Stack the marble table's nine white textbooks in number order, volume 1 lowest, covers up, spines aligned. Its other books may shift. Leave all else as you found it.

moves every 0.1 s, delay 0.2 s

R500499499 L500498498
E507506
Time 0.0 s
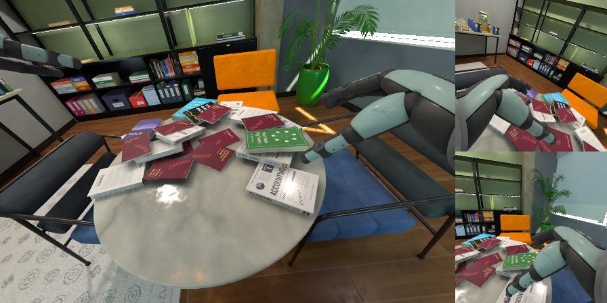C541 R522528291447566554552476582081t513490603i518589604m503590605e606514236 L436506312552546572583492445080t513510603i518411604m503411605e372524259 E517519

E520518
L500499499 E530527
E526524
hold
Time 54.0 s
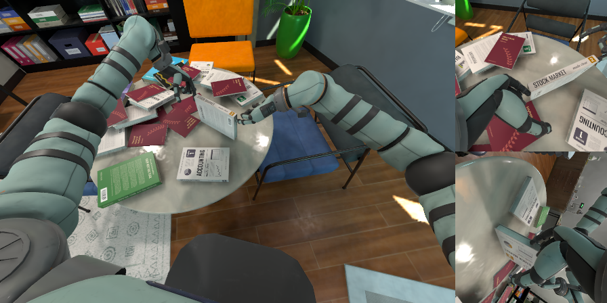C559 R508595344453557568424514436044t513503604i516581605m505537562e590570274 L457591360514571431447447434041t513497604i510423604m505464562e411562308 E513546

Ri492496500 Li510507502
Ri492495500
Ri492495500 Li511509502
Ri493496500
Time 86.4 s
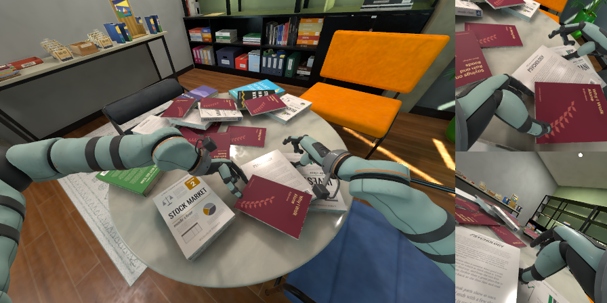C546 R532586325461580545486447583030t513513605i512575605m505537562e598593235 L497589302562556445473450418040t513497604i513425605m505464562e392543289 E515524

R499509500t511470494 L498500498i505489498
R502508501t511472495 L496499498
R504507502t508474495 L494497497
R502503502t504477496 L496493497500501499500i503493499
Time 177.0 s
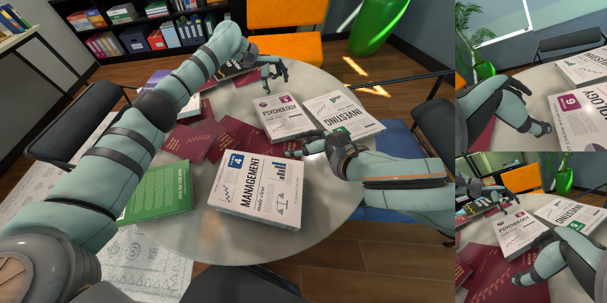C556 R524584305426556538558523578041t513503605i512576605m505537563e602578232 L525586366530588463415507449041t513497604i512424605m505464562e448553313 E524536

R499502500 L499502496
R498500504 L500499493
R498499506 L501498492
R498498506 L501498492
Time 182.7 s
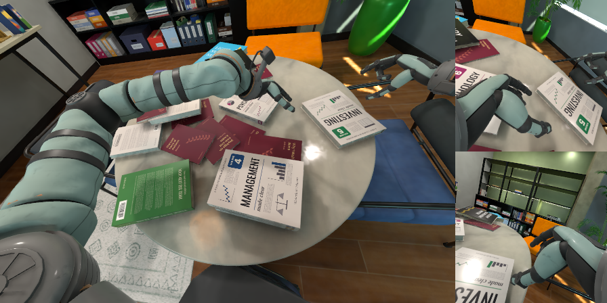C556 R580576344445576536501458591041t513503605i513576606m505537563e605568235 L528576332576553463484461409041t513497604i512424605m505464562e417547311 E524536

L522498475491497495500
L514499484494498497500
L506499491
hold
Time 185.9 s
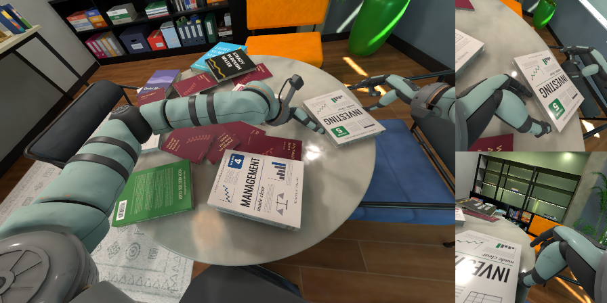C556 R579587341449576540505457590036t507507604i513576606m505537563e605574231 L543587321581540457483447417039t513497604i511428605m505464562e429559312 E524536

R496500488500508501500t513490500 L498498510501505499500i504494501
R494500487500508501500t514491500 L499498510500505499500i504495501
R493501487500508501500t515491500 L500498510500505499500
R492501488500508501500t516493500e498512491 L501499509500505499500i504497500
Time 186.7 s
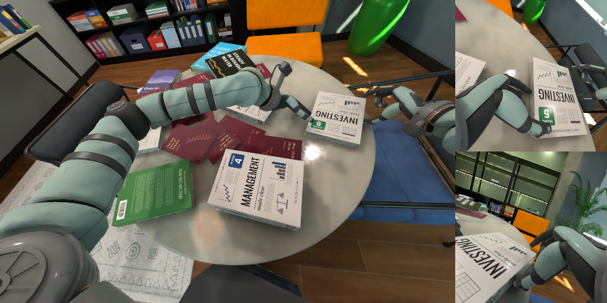C556 R577586331460577550525456586043t510501604i513576606m505537563e610576220 L540586331575540448472447420043t513497604i514419605m505464562e429556313 E524536

R490501491501509501500t514499500 L505499505499505500500i501506501
R489501492501509501500t512502500 L506499505499505500500i501507501
R488500492501509501500t509504500 L506499504500506499500i500507501
R488500492501509501500t508506500 L506499504499506499500i500508501
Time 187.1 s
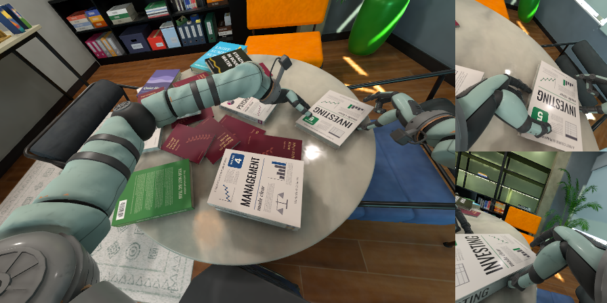C556 R575586327466577554535457583048t517496604i513576606m505537563e607584217 L541586335572540443468447422043t513497604i514419605m505464562e432557313 E524536

R488500493501509501500t506507500 L507498503499506499500i500508501
R488499493501509500500t505509501 L507498502500506499500i500508501
R487499494501509500500t504509501 L507498502500505499500i500509501
R487499494501509500500t504509501 L507498502499505500500i500509501
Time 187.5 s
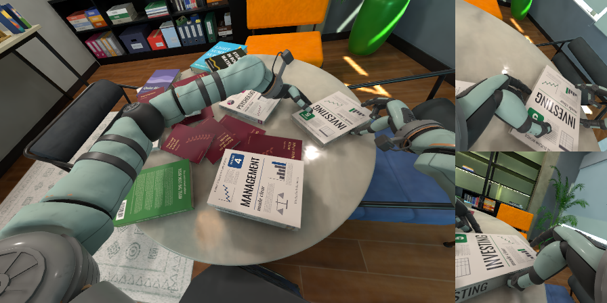C556 R571587323472576558545457578046t517497604i513576606m505537563e602591216 L543586338567540438462447424042t513497604i513421605m505464562e437558312 E524536

R487499495501509500500t504509500 L508499501499506500500i501510501
R487499496501509501500t503508500e480513508 L508499500500506499500i501510501
R486499496501509501500t503508500e480512509 L508498499500505499500i501510501
R486499497500509500500e478512510 L508498498499505500500
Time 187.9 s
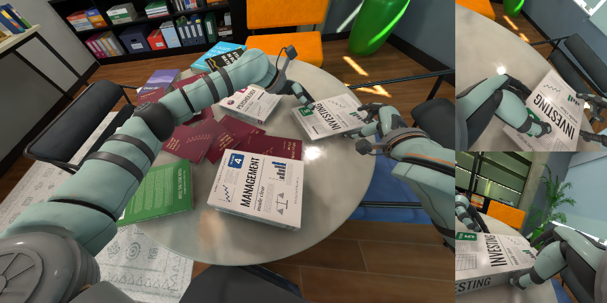C556 R566587320479576561554456572043t515501604i513576606m505537563e595597217 L546586340563540433456447427041t513497604i513422605m505464562e444559312 E524536

R487499498500509500500t504508501e478510510 L508498497499505500500
R489498499501508500500t504508501 L507498496500505499500i501511500
R491498499501506500500 L505499496500504499500
R493499500501504500500 L504499496499503500500
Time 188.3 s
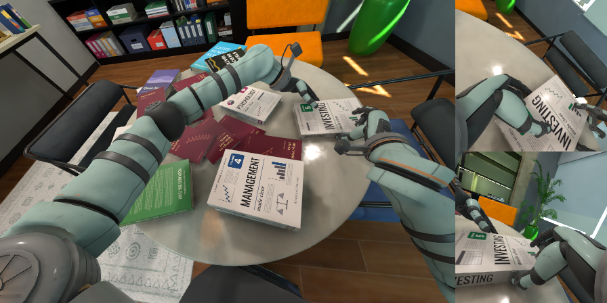C556 R561587319487576563562457565042t513502604i513576606m505537563e586602220 L549586341559540429452447430041t513497604i513423605m505464562e450559311 E524536

R495500499501503500500 L503499498m500499501
R498500497t506508500 L502499499m500499502
R499500494t506507500 L501498503i501509501
R499497492 L500497506
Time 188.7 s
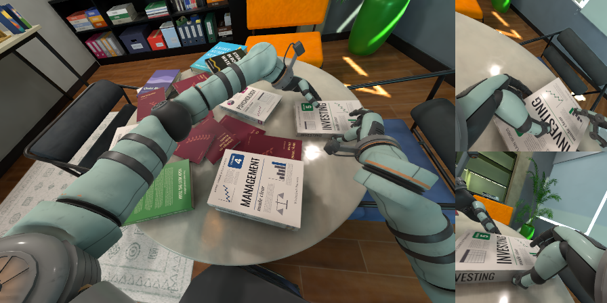C556 R559587318490576564565456562040t512504604i513576606m505537563e582605222 L550587342556540428450447432040t513497604i513426605m505464561e454558311 E524536

R499492494 L500492503i500504500
R499487497t499498501 L499487500i499495500
R499481498t496494500 L499480499i499492499
R499477497t496494500e498494514 L499476500i499492499m500500499
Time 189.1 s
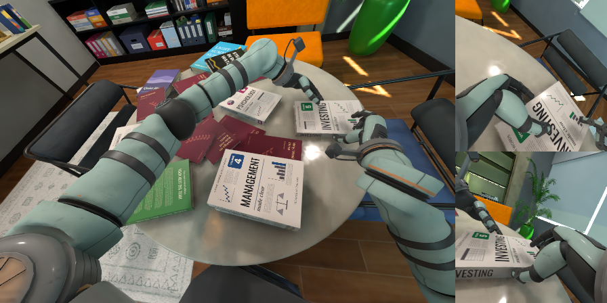C556 R559585315490576565566456561034t517510604i513576606m505537563e581606220 L550585344556539427449447432036t513497604i514433606m505463563e457557310 E524536

R499477496 L499477502
R499480496 L499480502i500498500
R500488497t499499500 L500488501
R500495498 L499495499
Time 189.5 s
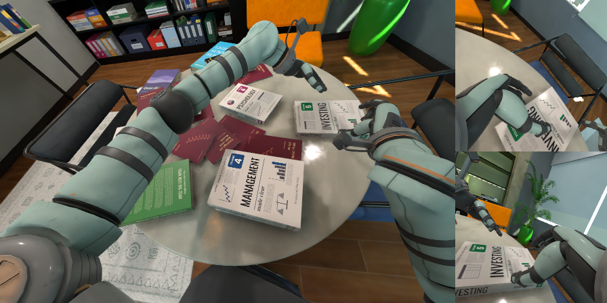C556 R559576314490576565566456561040t514504605i513576606m505537563e579604225 L550576345556539427449447432040t513497604i512425605m505463562e458553311 E524536

L499498498
hold
L498498498501500500500
R503499501499498501500 L494499493503499499500
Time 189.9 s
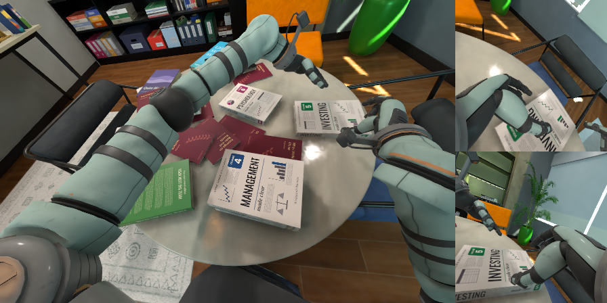C556 R559574314490576565566456561041t513503605i513576606m505537563e578604227 L550574345556539427449447432041t513497604i513424605m505463562e458551311 E524536

R507500503498496503500 L488500487505499498500
R513501505498494505500 L478501478509498497500e453507505
R519501507497492507500 L470502470512496496500
R523501509496490508500 L465504464514496496500
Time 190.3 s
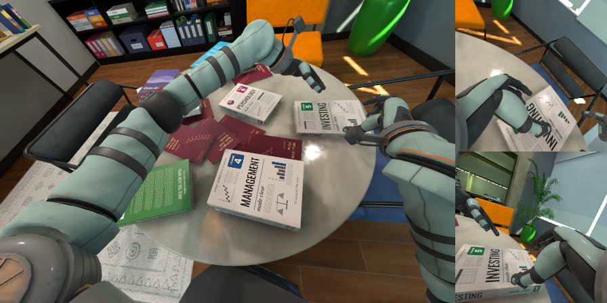C556 R561575315485577563564460565041t513503605i513576606m505537563e580603226 L547575342558543431450452428041t513497604i513424605m505463562e451553312 E524536

R525502510495489509500 L463504462515497495500
R527503510495489510500 L465504463514497495500
R526503510496489510500 L468504466512497496500
R524502510496490509500 L476502474509498497500
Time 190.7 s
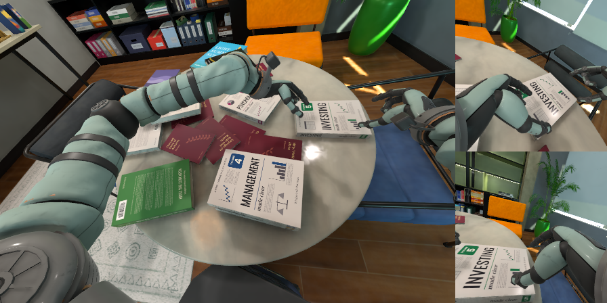C556 R571577319466577553557473577041t513503605i513576606m505537563e590598224 L532577327566552446452473416041t513497604i513424605m505463562e423554312 E524536

R521501508497491508500 L485501483506499498500
R516501506498493506500 L493500491503500499500
R510500504498496503500
R504499501499498501500
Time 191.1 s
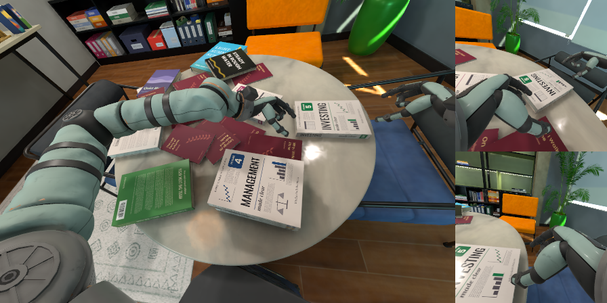C556 R581578323448574543548484586041t513503605i513576606m505537563e597592223 L523579318570556455454486412041t513497604i513424605m505463562e408554307 E524536

hold
hold
hold
R499503498500501500500 L500504499
R499509498 L500510499
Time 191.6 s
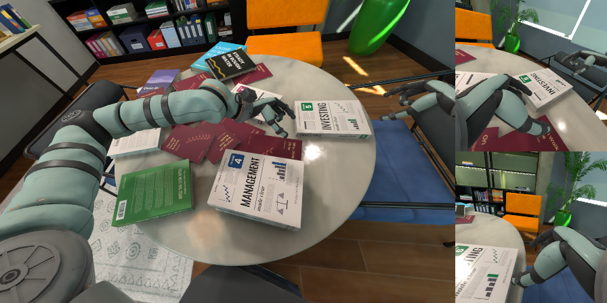C556 R582579324445574540546486588041t513503605i513576606m505537563e599590223 L523579318569556455454486412041t513497604i513424605m505463562e408554307 E524536

R499515498 L500515499
R500519499 L501518499
R500516499 L500516498
R499511499 L499511499
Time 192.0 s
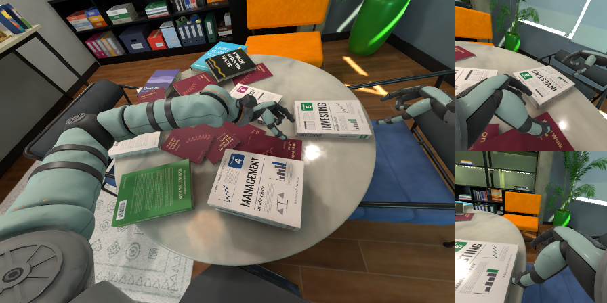C556 R582583324446574540546486588041t513503605i513576606m505537563e598592221 L523583318569556454454486412041t513497604i513424605m505463562e408557306 E524536

R499506499 L500507499
R499503499 L501503499
R496501499 L503501498
R493500500 L506499498
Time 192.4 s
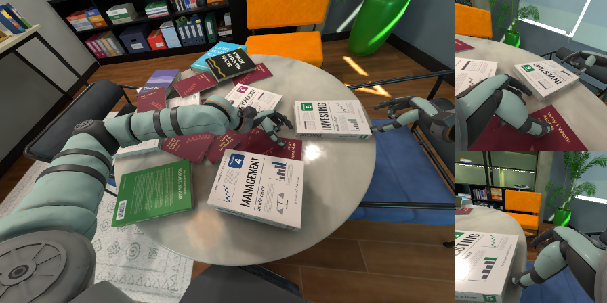C556 R582589324446574540546486587041t513503605i513576606m505537563e596595220 L523589318569556454454486412041t513497604i513424605m505463562e408561305 E524536

R492499501 L507499498
R492499501t500499500 L507498497
R493498501 L507496497
R495495501t505497500 L505492497
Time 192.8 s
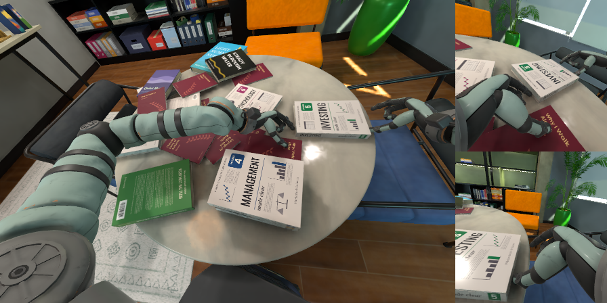C556 R581589324446574540546486588039t511504604i513576606m505537563e595596220 L525590318569556455454486412040t513497604i511426605m505463562e410562306 E524536

R496486500t508495501 L504484497i504496500
R496475499t511495501 L503474496
R496466497t514495501 L502465494i505496501
R496460496t516495501 L502460493i505496501
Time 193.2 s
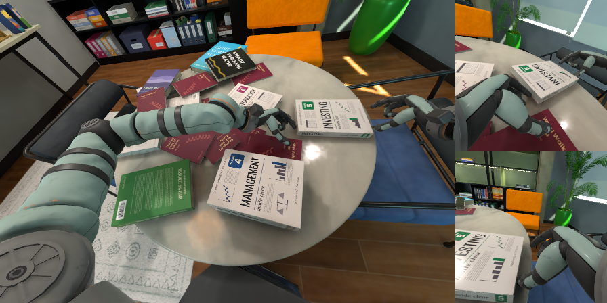C556 R579587324446574540546487588038t504506604i513576606m505537563e596594221 L526587317570556455455486412040t513497604i510427605m505463562e411560306 E524536

R496456496t518495501 L502456493
R495453496t520496500 L502453493i506497500
R495452496t522497500 L502452492
R495451496t523497500e506473518 L502451493i506499501
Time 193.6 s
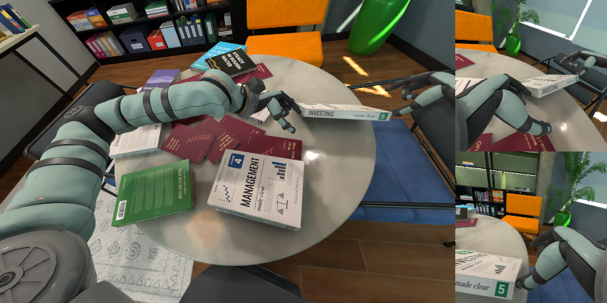C556 R579571323446574540546486588041t503503604i513576606m505537563e601586225 L525571316570556456455486412041t513497604i511424605m505463562e411551308 E524536

R495452497t524498500 L503452494
R495456498t525498500 L503456494i507499501
R495466499t525499500 L504467494
R494477499t525499499 L504478495500503499500
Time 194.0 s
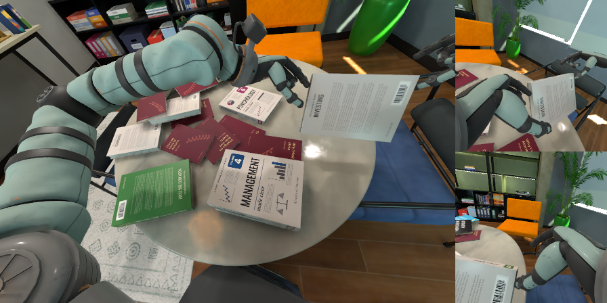C556 R579551321446575539545486588042t506502604i513576606m505537563e605573231 L525551315570557456456486411041t513497604i511424605m505463562e411539309 E524536

R494488500 L504488495i507499501
R494495500
hold
Rt525495499 Li507495500
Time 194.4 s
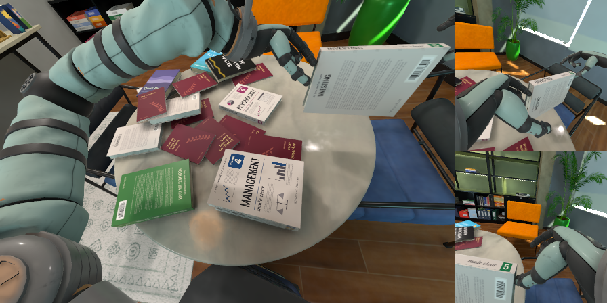C556 R579541321446575539545486588039t508505604i513576606m505537563e607566234 L525541315570557456456486412040t513497604i512426605m505463562e412534309 E524536

Li507494500
Rt525492499 Li507493500
Rt524492498 Li507491500
Rt525491498 Li507490499
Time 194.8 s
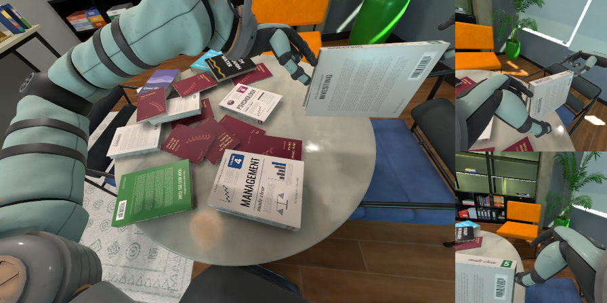C556 R579541321446575539545486588036t509507604i513576606m505537563e607566234 L525541315570557456455486412038t513497604i513429606m505463562e412534309 E524536

Rt525491498 Li507489499
Rt526491498 Li507489499
Rt527491498
Rt527493497 Li507492500
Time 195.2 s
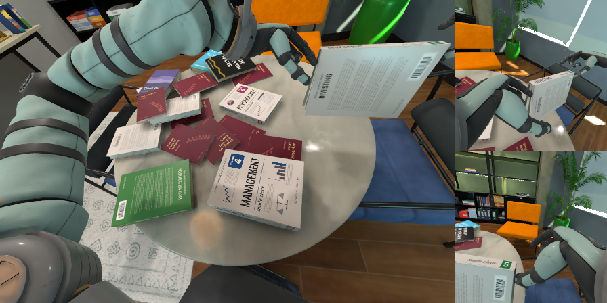C556 R580541321446575539545486588038t509505604i513576606m505537563e607566234 L525541315570557456455486412040t513497604i513426605m505463562e412534309 E524536

Rt528495497 Li507495500
Rt529499498 Li508500501
Rt528501498 Li509505502
Rt527503498 Li509510503
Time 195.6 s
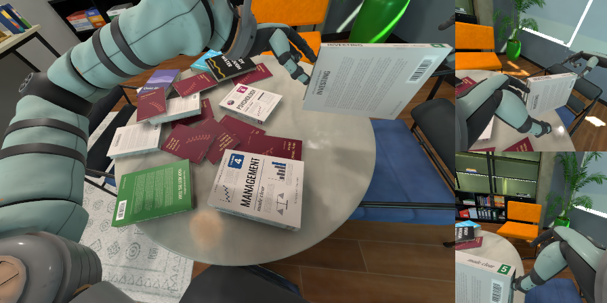C556 R580541321446575539544486588046t510498603i513576606m505537563e607566234 L525541315570557457456486411046t513497604i511414603m505463562e412534309 E524536

Rt527505498 Li509513504
Rt526506498 Li509515504 B498501501
Rt526506498 Li509516503 B490503506
Rt526506498 Li509514502 B477505514
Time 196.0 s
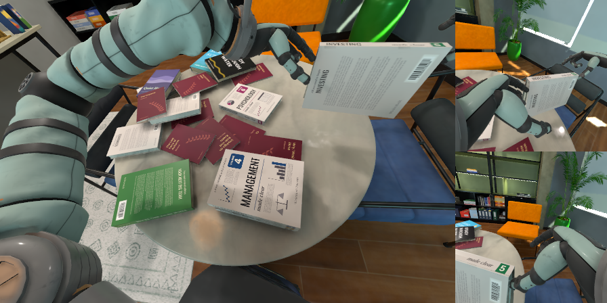C556 R580541321446575539544486589045t511498604i513576606m505537563e607566234 L524541315570557457457486411046t513497604i511414603m505463562e412534309 E524536

Rt526504498 B465508522
B454510528
Rt521493498 Li506488502 B446512532
Rt517487498 Li505479502 B442513535
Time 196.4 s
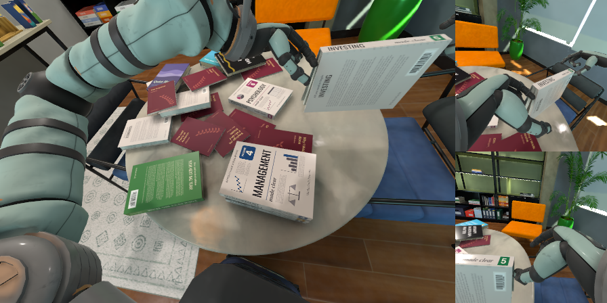C556 R579541320446574539545486588031t516513604i513576606m505537563e606565232 L524541314570557456456486411032t513497604i516441605m505463562e410533307 E524536

Rt516483498 Li504474502 B442513536
Rt515479499 Li503470500 B444512535
Rt513476499 Li502467499 B449511532
Rt512473499 Li502464497 B457510526
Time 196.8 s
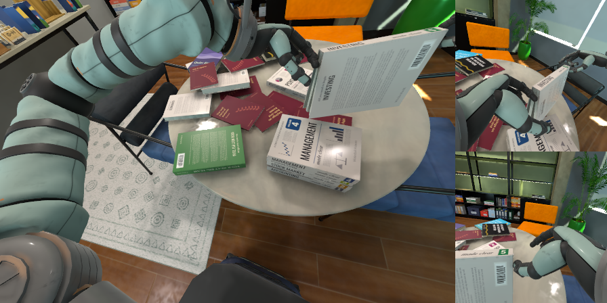C556 R579540321446574540546486588024t522520602i513576606m505537563e608566234 L525541314569556455454486412030t513497604i518445605m505463562e412534309 E524536

Rt510471498 Li502464496 B469508519
Rt512472497 Li501467494 B481505512
Rt516477496 Li504477494
Li507496499
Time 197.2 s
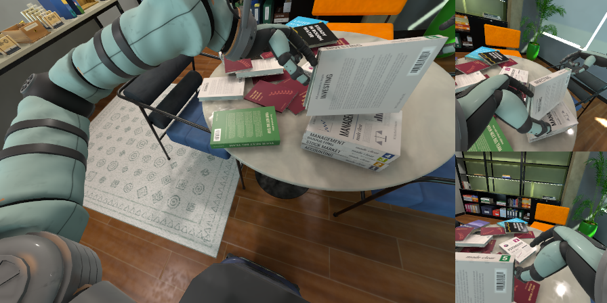C556 R580540321447574540546486588034t512510604i513576606m505537563e608566235 L525541315570556456455486412041t513497604i512424605m505463562e413535310 E524536

Rt516501499 Li508509505
Rt515507500 Li508518509
Rt514511501 Li508524510
Rt514513501 Li508528510
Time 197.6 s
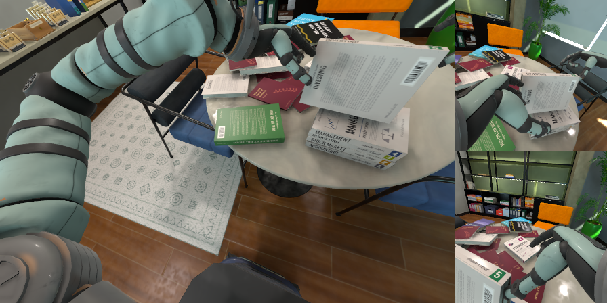C556 R579541321445574539545487588059t515485601i513576606m505537563e606566234 L525541315570556456456485411055t513497604i509395595m505463562e412534309 E524536

Rt514512500 Li509530509
Rt515509500 Li509529506
Rt516506500 Li509524503
Rt520502500 Li508515501
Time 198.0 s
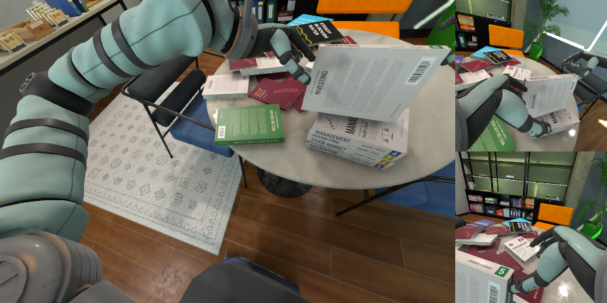C556 R579541321446574539544486588048t510496603i513576606m505537563e607566234 L525541315570557457457486411046t513497604i509414603m505463562e412534309 E524536

Rt516500500 Li505501501
Li504490502
Rt514495499 Li503482503
Li503477502 E488491
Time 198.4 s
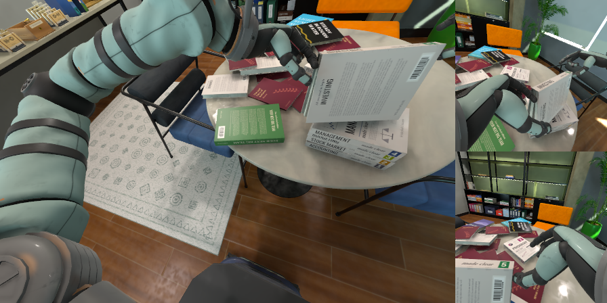C556 R579541321446574540545486588037t512507604i513576606m505537563e607566234 L525541314569556455455486412029t513497604i517448604m505463562e412534309 E524536

Rt513492500 Li502473502 E461471
Rt513490500 Li502470500 E431447
Li501470499 E410431
Rt515489500 Li501472497 E410431
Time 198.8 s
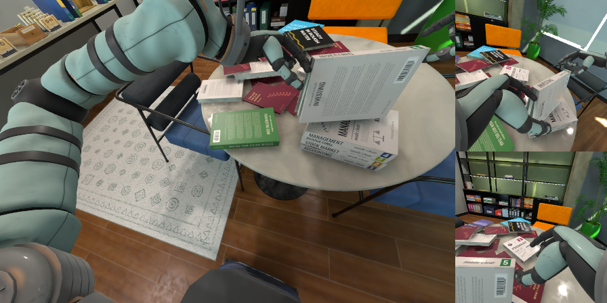C555 R574541324444574537541486590034t511510603i513576606m505537563e606567239 L520541315572556458459486410032t513497604i517442605m505463562e408535304 E520533

Rt517489500 Li501477496 E431448
Rt518490500 Li502486496
Li504498500
Rt518498500 Li506507503
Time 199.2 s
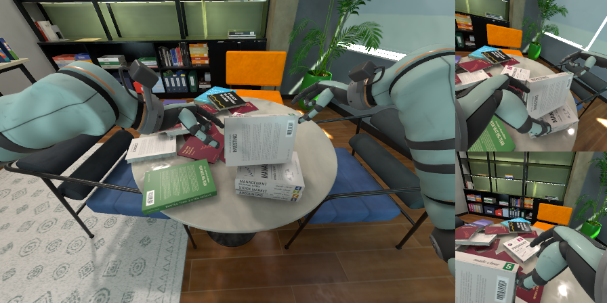C541 R536547340435574516508486599040t506504603i513576606m505537563e595572271 L488547314581556485492486401047t513497604i511411602m505463562e386540266 E499517

Rt517501500 Li508514506
Rt516503500 Li508519507
Rt516504500 Li509521506
Rt517504500 Li509521505
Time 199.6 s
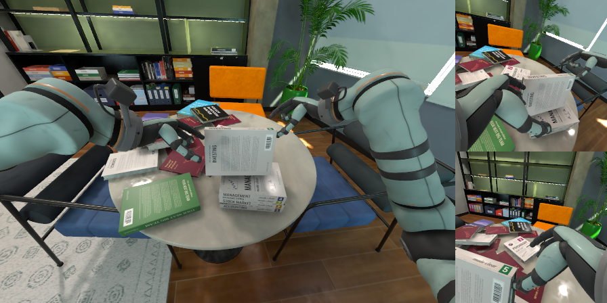C538 R530548342434574512503486599045t508499603i513576606m505537563e593573275 L484548313582556490498486401051t513497604i508404599m505463562e384541260 E496515

Rt517503500 Li509518503
Li508512502
hold
Li504495501
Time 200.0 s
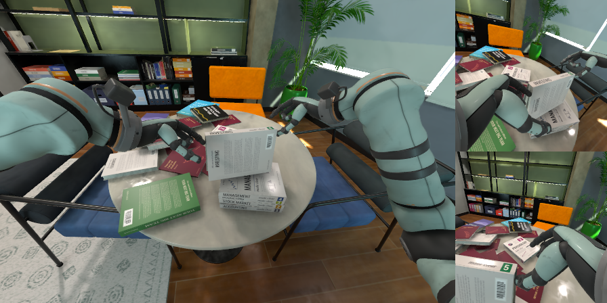C538 R530548342434574512503486599038t508506603i513576606m505537563e593573276 L483548313582557490498486401038t513497604i512430605m505463562e384541260 E496515

Li504488502
Rt514493501 Li502483501
Rt513491501 Li501479501
Rt514489501 Li501476500
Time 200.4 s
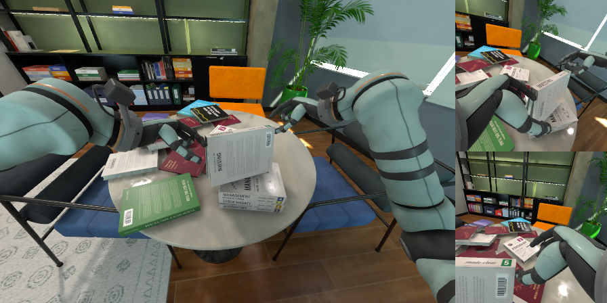C538 R530548342434574513504486599032t511511603i513576606m505537563e592573276 L484548313582556489496486401032t513497604i516442605m505463562e384542260 E496515

Rt515488500 Li501476499
Rt516487500 Li501477498
Rt518487500 Li502481497
Rt519488500
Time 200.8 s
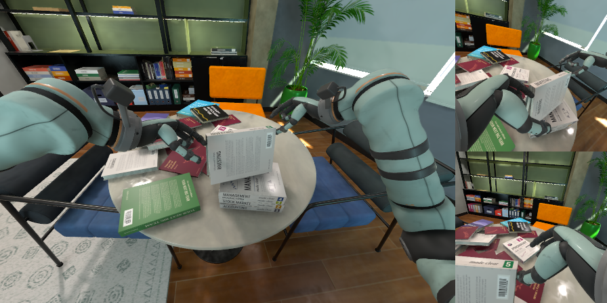C538 R530548342434574513504486599033t507510604i513576606m505537563e593573276 L484548313582556489497486401038t513497604i513429606m505463562e384542260 E496515

Li507498500
Rt520497500 Li508506503
Rt520502500 Li509512504
Rt520505500 Li509516505
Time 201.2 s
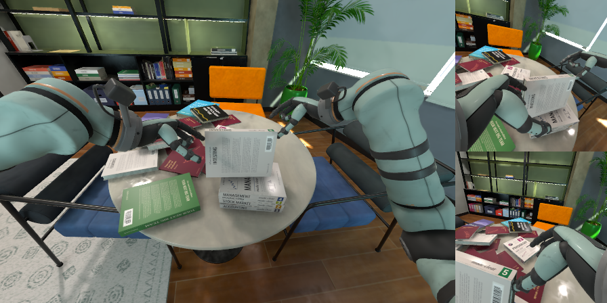C538 R530548342434574512503486599048t507496603i513576606m505537563e593573276 L484548313582556490498486401050t513497604i509406600m505463562e384541260 E496515

Rt520507501 Li509519505
Rt520508500 Li509519505
Rt521508500 Li509517503
Rt521507500 L506498497i509512502
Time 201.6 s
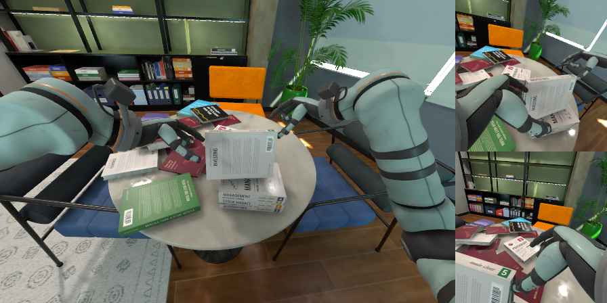C538 R530548342434574512502486599047t508497603i513576606m505537563e593573276 L483548313582557491499486401046t513497604i509415603m505463562e384541260 E496515

hold
Li505495501
Rt518494500 Li503487501
R500497498500504501500t516491500 L505498504500504499500i502482502
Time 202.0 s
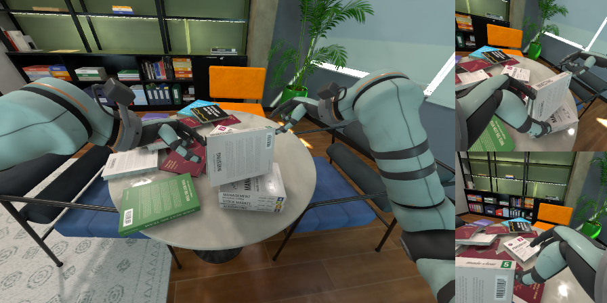C538 R530548342434574512503486599033t511511604i513576606m505537563e592573276 L484548313582556490497486401033t513497604i516441605m505463562e384541260 E496515

R505497498500507501500t515488499 L507498510500507499500i502478501
R510497499500510501500t515486499 L510498518500511500500i501474500
R515497499500514501500t516484499 L513498525500514500500i501472499
R516498499500516502500t516482499 L515498530500516499500i501472498
